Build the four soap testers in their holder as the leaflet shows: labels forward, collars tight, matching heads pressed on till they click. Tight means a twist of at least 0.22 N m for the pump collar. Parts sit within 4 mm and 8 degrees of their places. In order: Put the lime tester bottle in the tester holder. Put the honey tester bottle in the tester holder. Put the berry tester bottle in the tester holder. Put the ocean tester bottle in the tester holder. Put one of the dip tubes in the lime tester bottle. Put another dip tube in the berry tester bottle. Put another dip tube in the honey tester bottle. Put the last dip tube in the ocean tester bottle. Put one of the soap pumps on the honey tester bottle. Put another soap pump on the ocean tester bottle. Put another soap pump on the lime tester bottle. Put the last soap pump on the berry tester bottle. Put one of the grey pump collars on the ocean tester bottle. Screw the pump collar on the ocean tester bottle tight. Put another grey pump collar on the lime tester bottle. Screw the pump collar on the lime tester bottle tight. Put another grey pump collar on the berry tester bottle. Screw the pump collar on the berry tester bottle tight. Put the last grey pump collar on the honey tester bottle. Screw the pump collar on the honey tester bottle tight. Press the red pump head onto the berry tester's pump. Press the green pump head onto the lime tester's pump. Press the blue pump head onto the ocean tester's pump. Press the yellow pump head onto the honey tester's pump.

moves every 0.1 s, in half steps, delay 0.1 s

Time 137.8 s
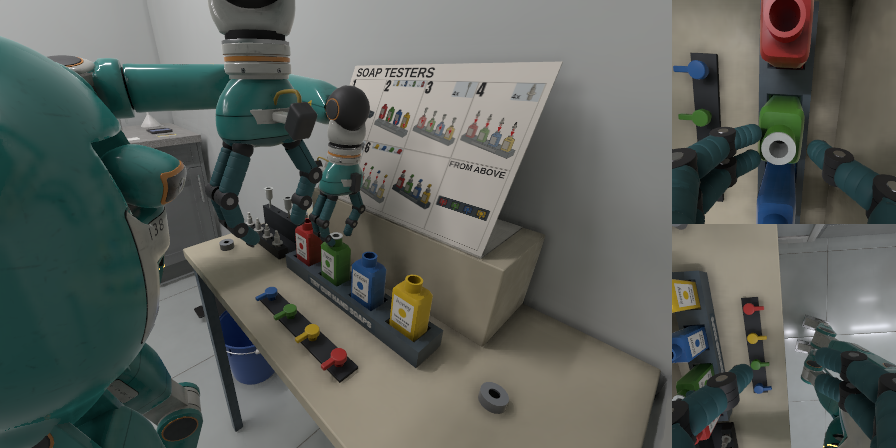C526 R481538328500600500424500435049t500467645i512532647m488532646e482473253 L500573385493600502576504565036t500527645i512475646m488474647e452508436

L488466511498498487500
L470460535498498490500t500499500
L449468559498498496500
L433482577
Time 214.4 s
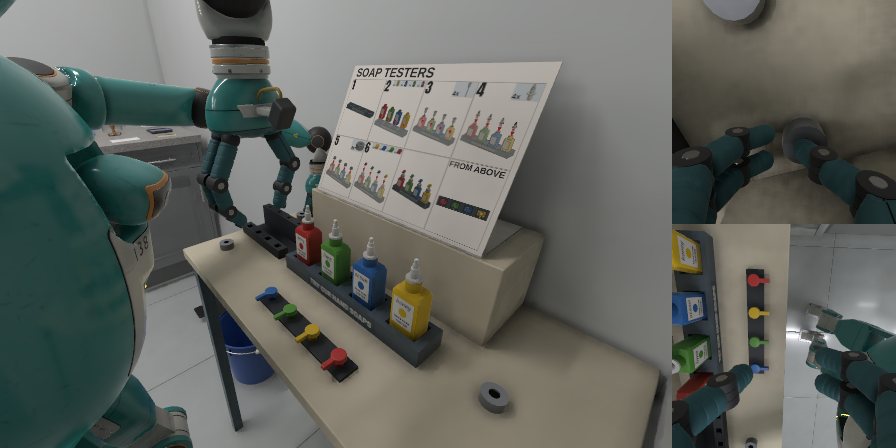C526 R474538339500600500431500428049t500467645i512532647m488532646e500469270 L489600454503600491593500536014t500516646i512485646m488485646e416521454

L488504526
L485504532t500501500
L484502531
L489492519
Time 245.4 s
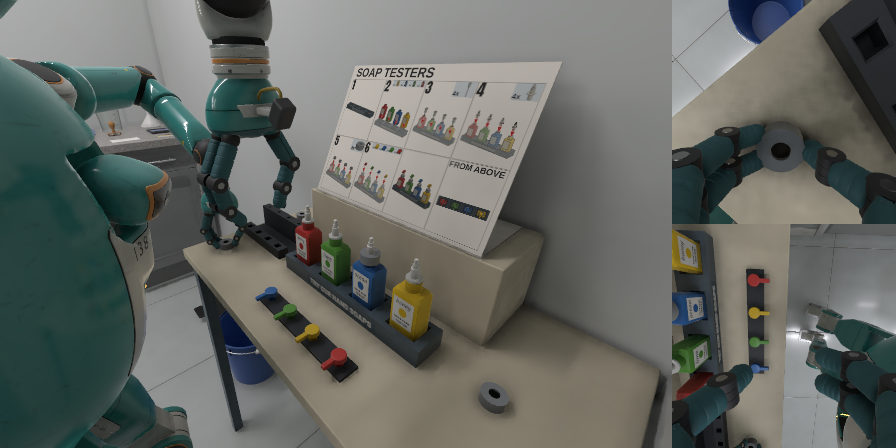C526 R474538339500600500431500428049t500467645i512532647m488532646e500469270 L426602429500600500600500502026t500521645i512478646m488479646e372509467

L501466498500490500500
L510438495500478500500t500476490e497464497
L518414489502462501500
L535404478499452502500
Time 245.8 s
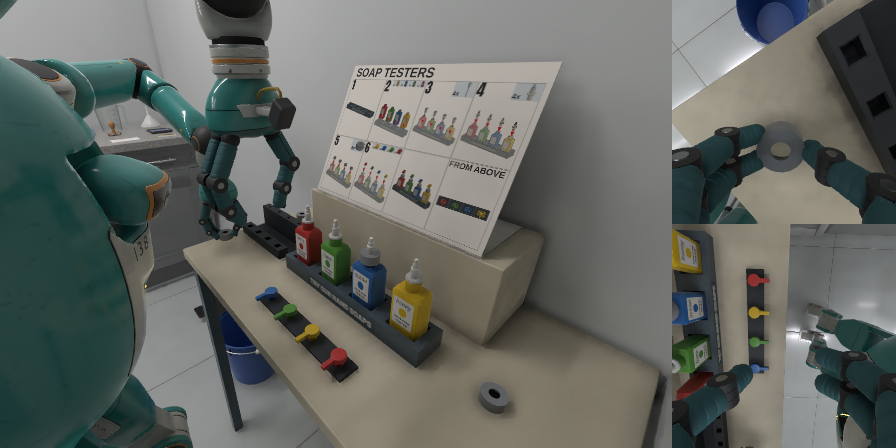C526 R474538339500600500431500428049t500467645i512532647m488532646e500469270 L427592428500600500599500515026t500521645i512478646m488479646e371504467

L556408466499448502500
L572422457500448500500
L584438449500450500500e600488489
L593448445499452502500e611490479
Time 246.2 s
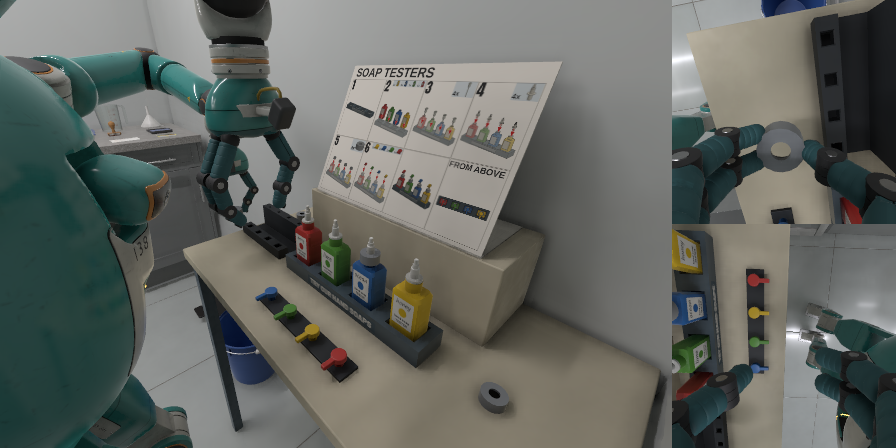C526 R474538339500600500431500428049t500467645i512532647m488532646e500469270 L440574420500600500586500551026t500521645i512478646m488479646e381499466

L595454442499454502500e613492471
L597456441500454500500e608490461
L597458441500454500500e603488454
L597454441501454498500
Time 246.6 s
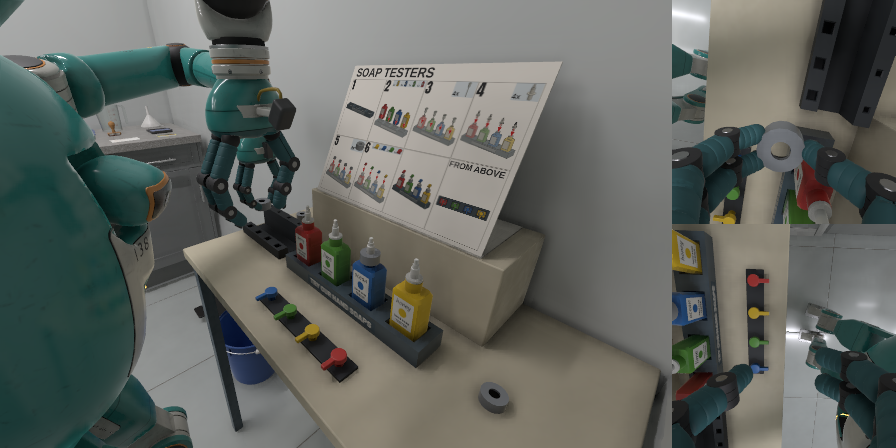C526 R474538339500600500431500428049t500467645i512532647m488532646e501469270 L461564407499600500562501578026t500521645i512478646m488479646e405497460

L595458442500454500500
L595458442498454499500
L597460441500456497500
L594476444501454498500
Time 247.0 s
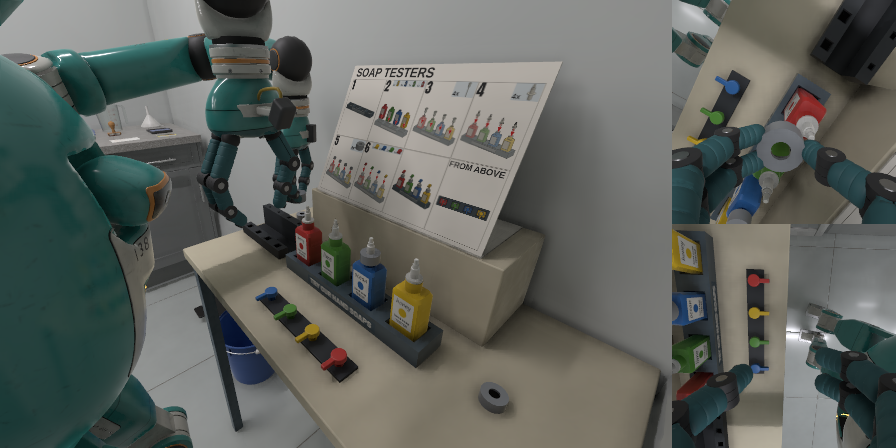C526 R474538339500600500431500428049t500467645i512532647m488532646e500469270 L482554394499600500532500595026t500521645i512478646m488479646e425493446

L587500449500446500500
L564522463500448500500
L535536480500458497500
L514536493500474497500
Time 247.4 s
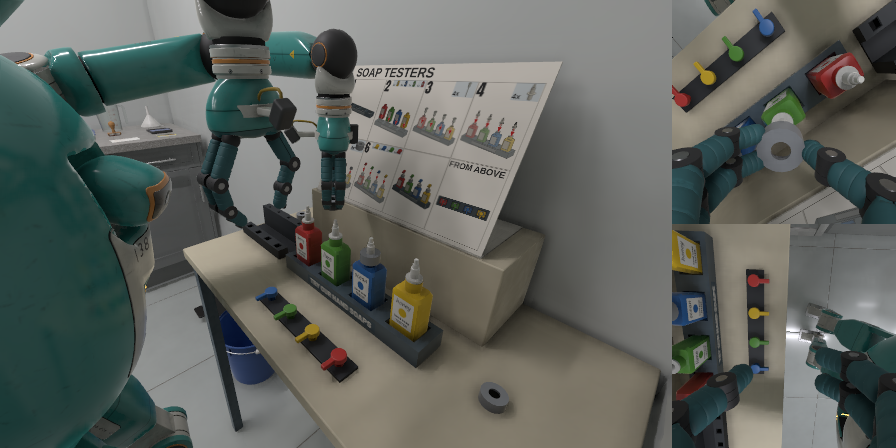C526 R474538339500600500431500428049t500467645i512532647m488532646e500469270 L499555384499600500494500600026t500521645i512478646m488479646e440493430

L503518500500488497500
hold
hold
hold
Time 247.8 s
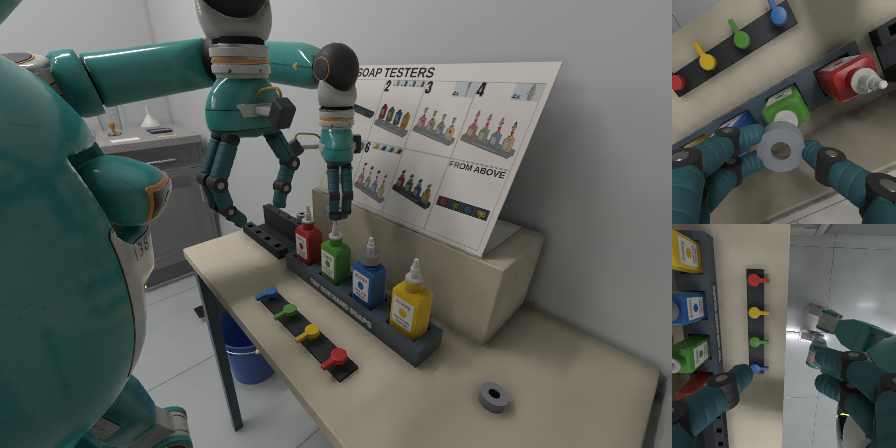C526 R474538339500600500431500428049t500467645i512532647m488532646e500469270 L500558384500600500486500599026t500521645i512478646m488479646e441495429

L499506504499502502500
L496512507
L498516506500500503500
L500518503
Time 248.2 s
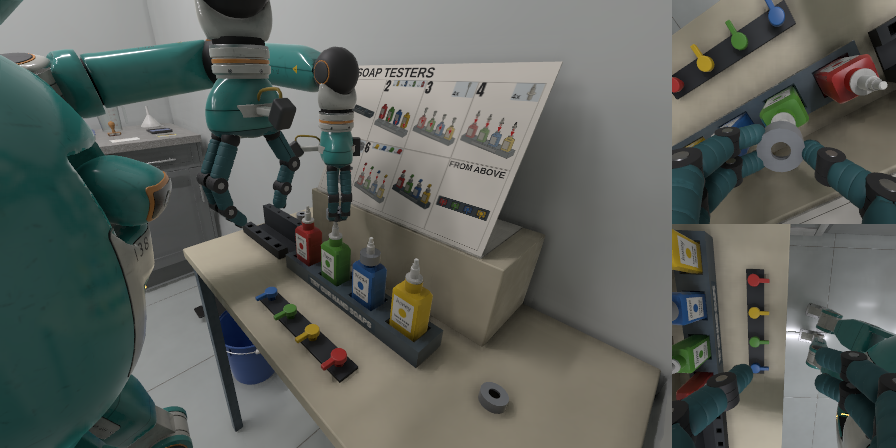C526 R474538339500600500431500428049t500467645i512532647m488532646e500469270 L499560385499600499486500599026t500521645i512478646m488479646e441496430

L500524500
L500532500
L500534500
L500530500
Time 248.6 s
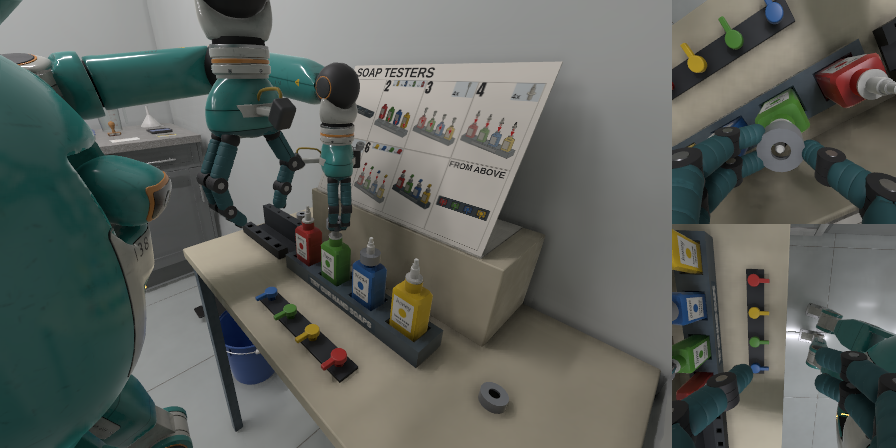C526 R474538339500600500431500428049t500467645i512532647m488532646e500469270 L499566385498600500486500599026t500521645i512478646m488479646e441499430

L500520500
L500512500
hold
hold
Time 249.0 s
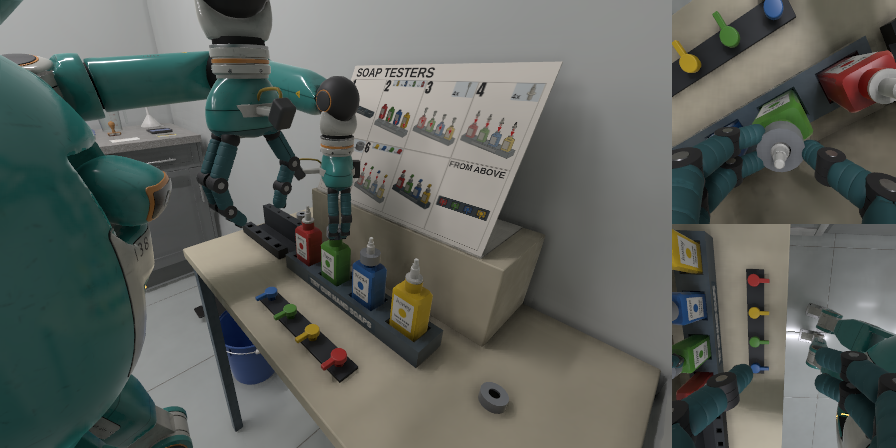C526 R474538339500600500431500428049t500467645i512532647m488532646e500469270 L499570385498600500486500599026t500521645i512478646m488479646e441501430

hold
L500506500
L500510500500508500500
L500508500500550500500
L500504500500594500500
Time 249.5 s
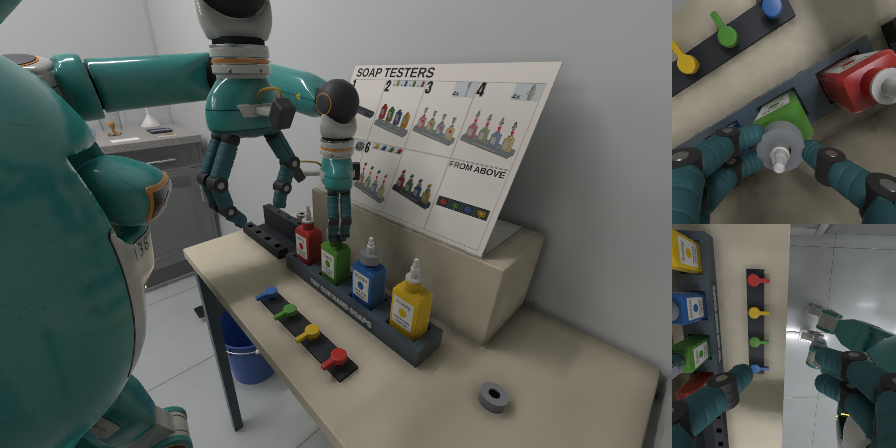C526 R474538339500600500431500428049t500467645i512532647m488532646e500469270 L499571385498600500489500599026t500521645i512478646m488479646e442502430

L500502500500612500500
L501502498500616500500
L501502498500618500500
L500502500500618500500
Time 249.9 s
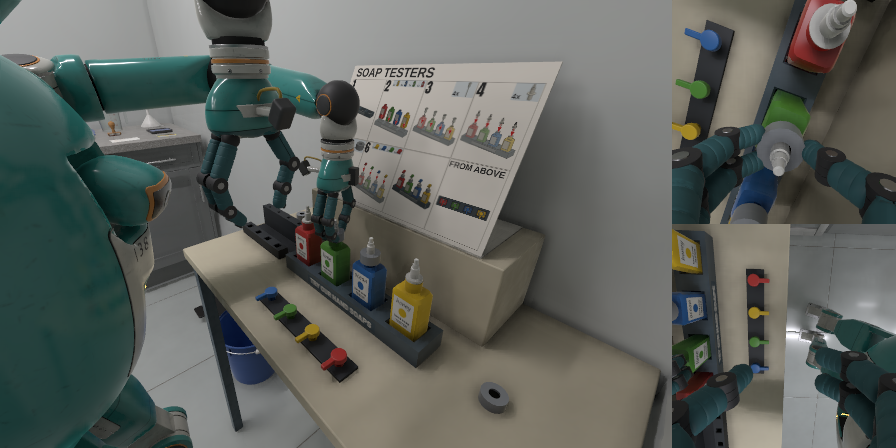C526 R474538339500600500431500428049t500467645i512532647m488532646e500469270 L499571385498600501562501578026t500521645i512478646m488479646e442504430

L500502500500618500500
L500502500501618498500
L500502500500618497500
L500502500500618500500
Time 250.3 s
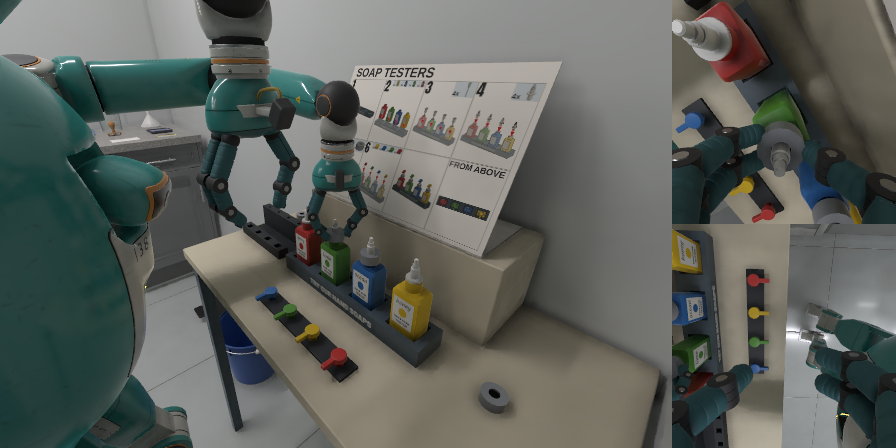C526 R474538339500600500431500428049t500467645i512532647m488532646e500469270 L500571384499600502600501501026t500521645i512478646m488479646e442505430

L500502500500618500500
L500502500500618500500
L499502502500618497500
L499502502500618497500
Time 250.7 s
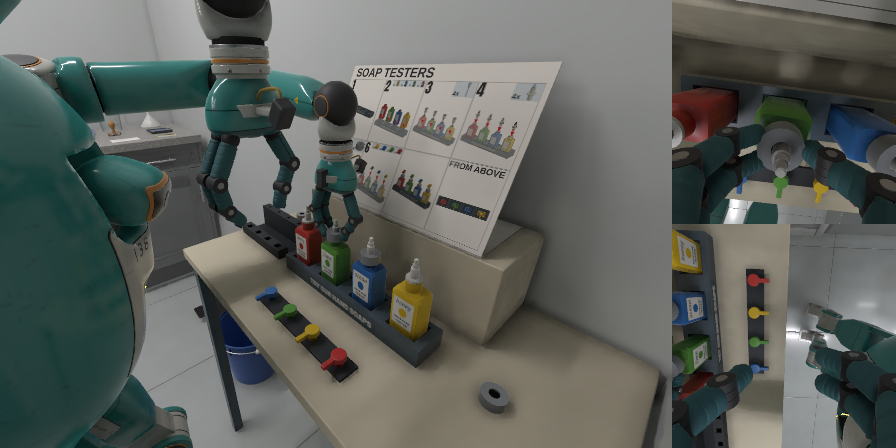C526 R474538339500600500431500428049t500467645i512532647m488532646e500469270 L499571384500600501563501422026t500521645i512478646m488479646e442506430

L500502503500618500500
L502502501500618500500
L500504500500618500500i500521492
L499504502498618499500
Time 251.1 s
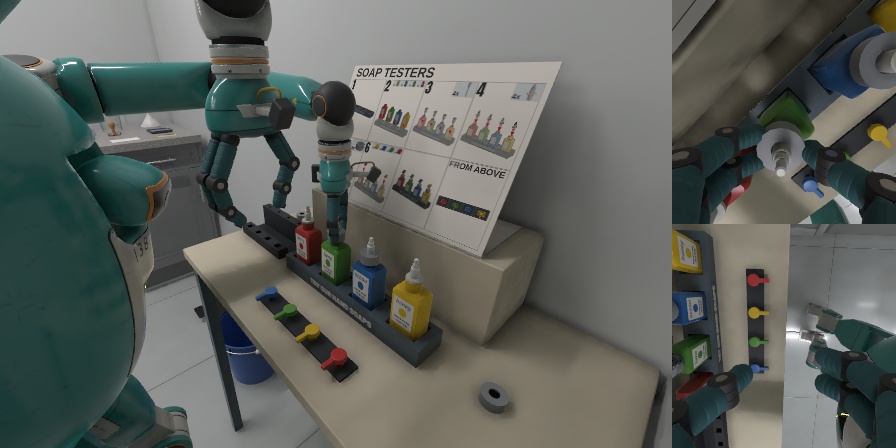C526 R474538339500600500431500428049t500467645i512532647m488532646e500469270 L499572384501600501490501401026t500521645i512478646m488479646e441507431

L499502502498618499500
L500502500500610500500e500496500
L500502500500568500500
L500502500500524500500
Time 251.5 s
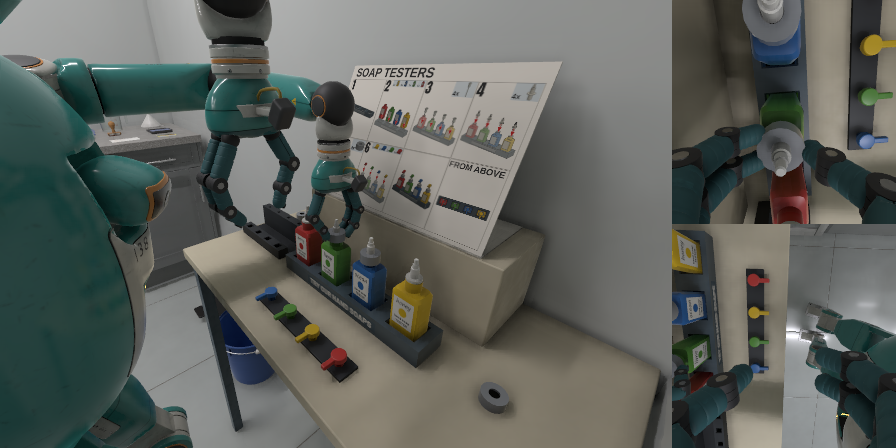C526 R474538339500600500431500428049t500467645i512532647m488532646e500469270 L499572385501600499412500453026t500521645i512478646m488479646e441507432

hold
hold
L503502500t500482493i500516494m500514495
L503502500500500500500t500494498i500506499m500505499
Lt500501500i500499500m500499500
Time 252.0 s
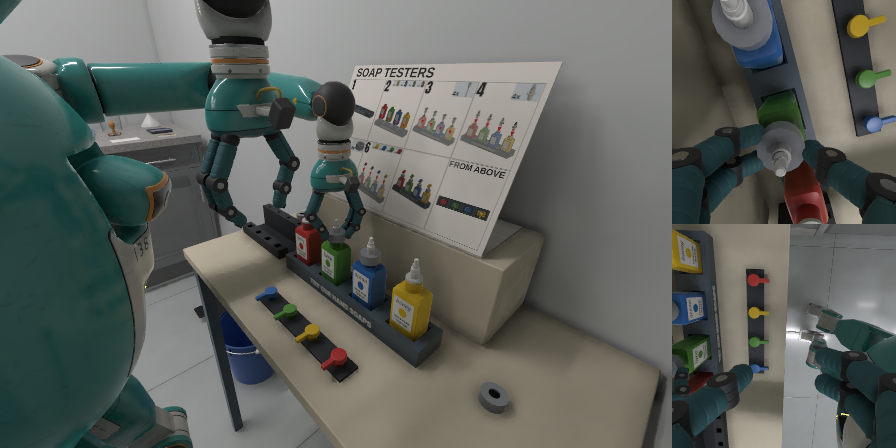C526 R474538339500600500431500428049t500467645i512532647m488532646e500469270 L499572385501600499407500463026t500522645i512478646m488479646e441507432

L500502500500502500500t500502500i500498500m500498500
Lt500502500i500496500m500496500
L500502500500492500500t500503500i500496500m500496500
L501500498500450500500t500510500i500491500m500490500
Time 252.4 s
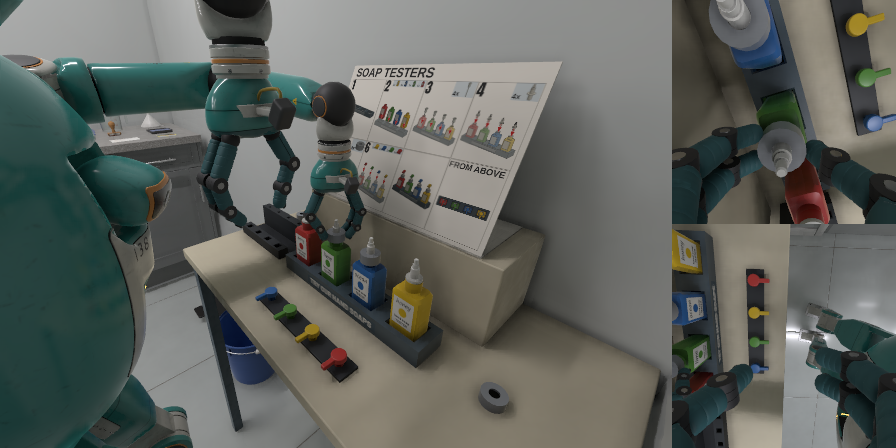C526 R474538339500600500431500428049t500467645i512532647m488532646e500469270 L499572385500600499407500464032t500525645i512475646m488476646e441507432

L501500498500406500500t500509500i500493500
L501500498500386500500t500506500
L501500498500384500500
L501500498500384500500
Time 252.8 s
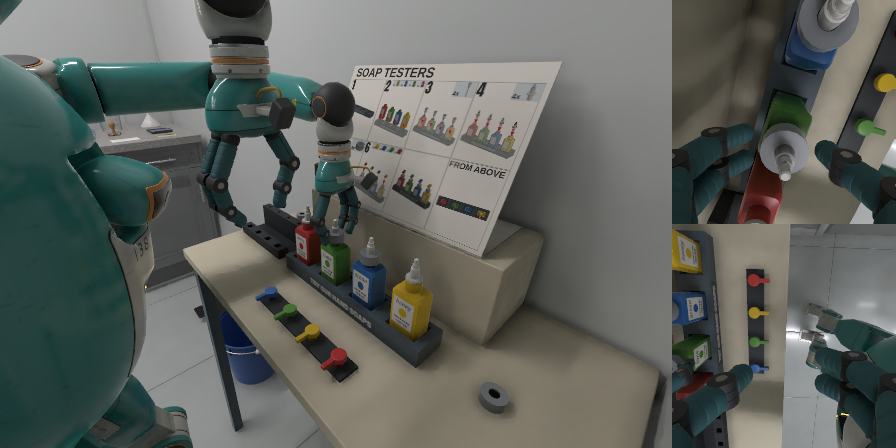C526 R474538339500600500431500428049t500467645i512532647m488532646e500469270 L499572384501600500452500413049t500533645i512468647m488468646e441506431

L500500500499382502500
L502500501499382502500
L502500501502382501500
L500500500502382501500
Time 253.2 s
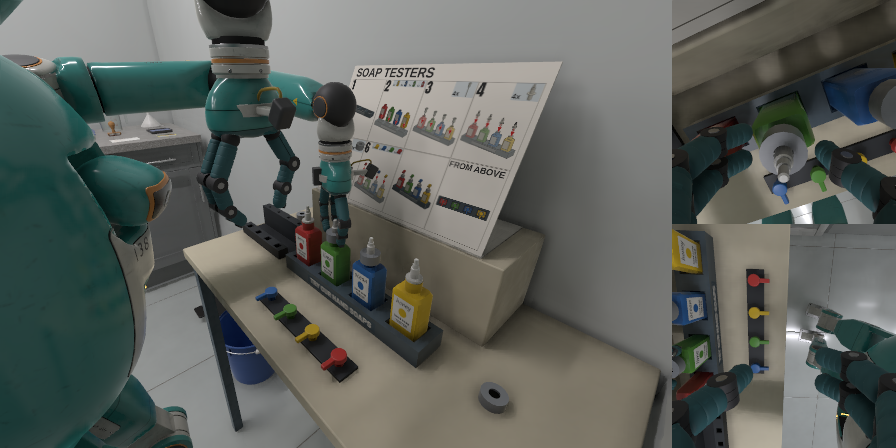C526 R474538339500600500431500428049t500467645i512532647m488532646e500469270 L499572384501600500537500407049t500533645i512467647m488467646e441506431

L500500500500382500500
L502500501500382500500
L502500501499382502500
L500500500499382502500
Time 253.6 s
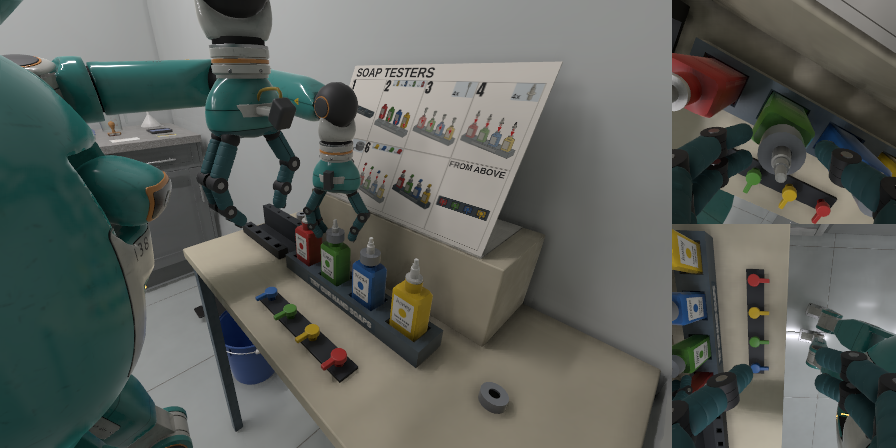C526 R474538339500600500431500428049t500467645i512532647m488532646e500469270 L500572385500600501596501471049t500533645i512467647m488467646e442505430

L500500500500382500500
L502500501500384500500
L500500503500384500500e497488500
L499500502500382500500
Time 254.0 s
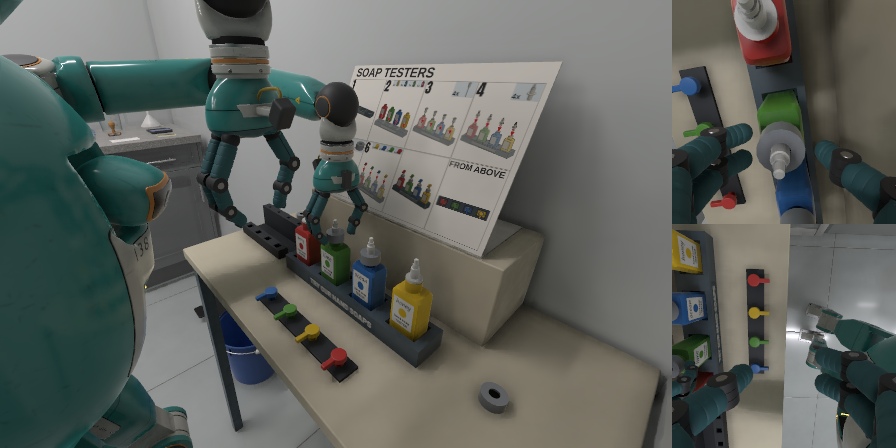C526 R474538339500600500431500428049t500467645i512532647m488532646e500469270 L500572385499600500583501556049t500533645i512467647m488467646e442505430

L497500500500382500500
L497502500500382500500
L500500500500390500500
L500500500500432500500
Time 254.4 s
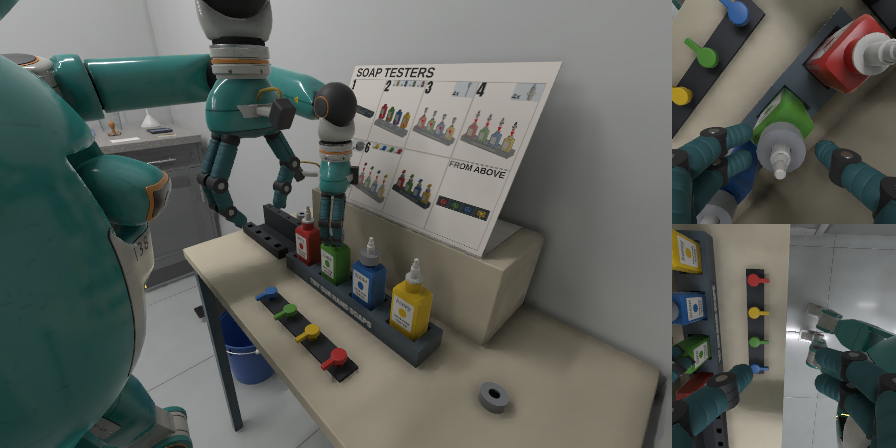C526 R474538339500600500431500428049t500467645i512532647m488532646e500469270 L499572385500600500508500600049t500533645i512467647m488467646e441503430

L500500500500476500500
hold
hold
Lt500496500i500504500m500504500
L498498499i500505500m500505500
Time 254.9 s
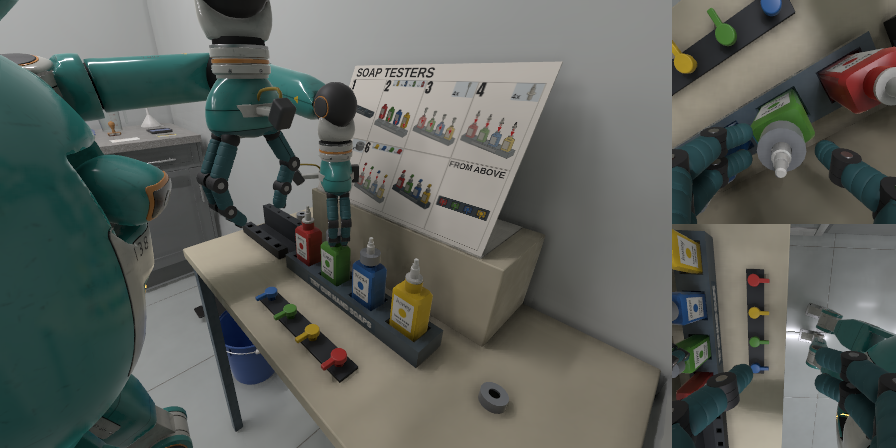C526 R474538339500600500431500428049t500467645i512532647m488532646e500469270 L499572385500600500488500599049t500533645i512467647m488467646e441502430

Lt500496500
Lt500496500i500505500m500505500
Lt500496500i500505500m500505500
Lt500496500i500505500m500505500
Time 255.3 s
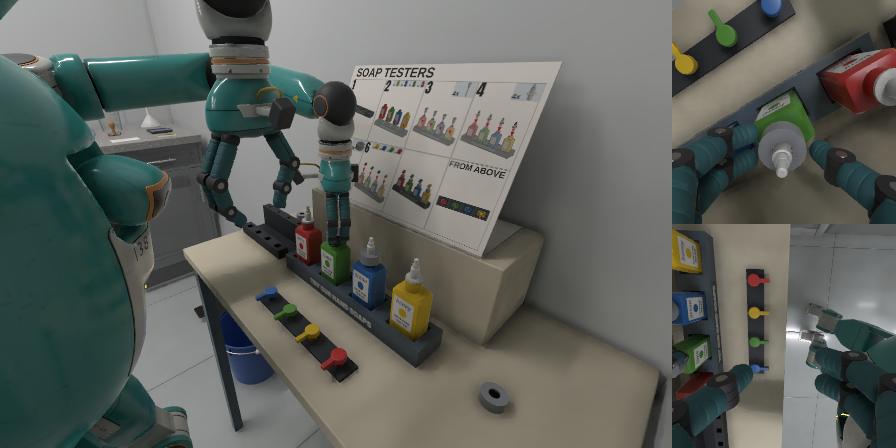C526 R474538339500600500431500428049t500467645i512532647m488532646e500469270 L499572385500600500488500599039t500528645i512473647m488473646e441502430

Lt500496500i500505500m500505500
L500500500500508500500t500496500i500505500m500505500
L500500500500550500500t500496500i500505500m500505500
L500502500500594500500t500501500i500501500m500500501
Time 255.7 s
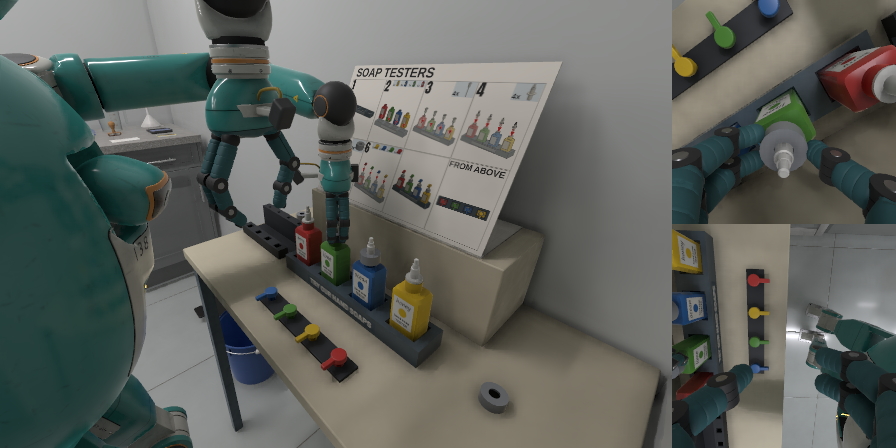C526 R474538339500600500431500428049t500467645i512532647m488532646e500469270 L499572385500600500496500600030t500525645i512477647m488478647e441502430

L501502498500614500500t500491497i500507498m500506498
L501502498500618500500t500481493i500514495m500514495
L501500498500618500500t500474489i500520492m500520492
L500500500500618500500t500476490i500519493
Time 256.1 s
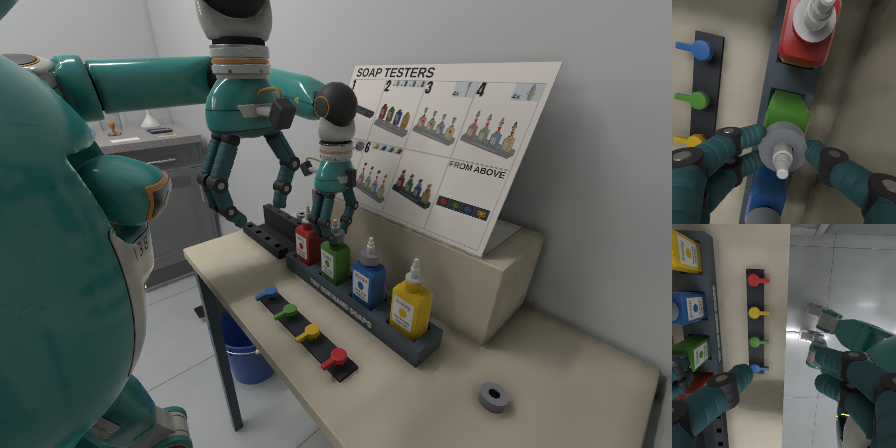C526 R474538339500600500431500428049t500467645i512532647m488532646e500469270 L499572385500600500572500569027t500523645i512479646m488479646e441504430

L500500500501618498500t500476490i500520493m500520493
L500500500500618497500
L501500498498618499500
L501500498500618500500i500519493
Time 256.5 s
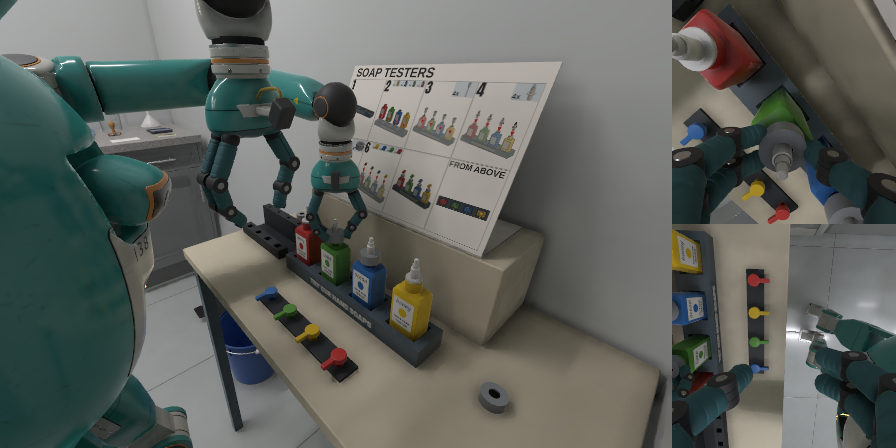C526 R474538339500600500431500428049t500467645i512532647m488532646e500469270 L499572384500600500600500498026t500522645i512479646m488479646e441505430

L501500498500618500500
L500500500500618500500
L498500499500618497500
L498500499500618497500
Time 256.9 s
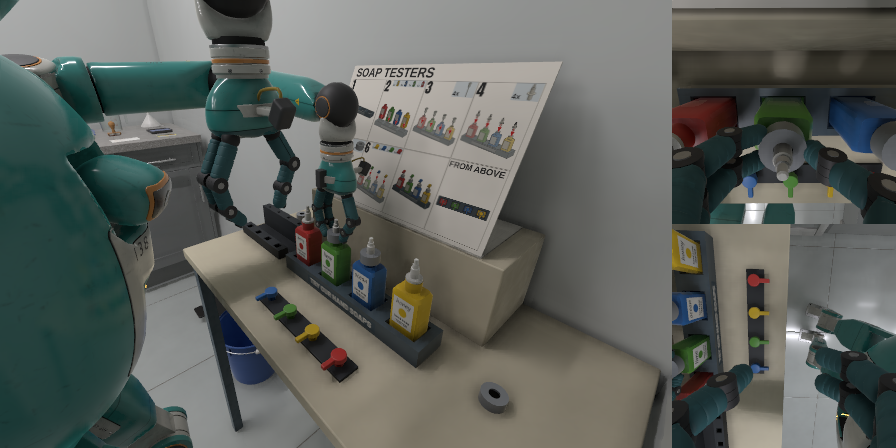C526 R474538339500600500431500428049t500467645i512532647m488532646e500469270 L499572384499600500561501421026t500522645i512479646m488479646e441506430

L500500500500618500500
L498500499500618500500
L498500499498618499500
L499500502498618499500
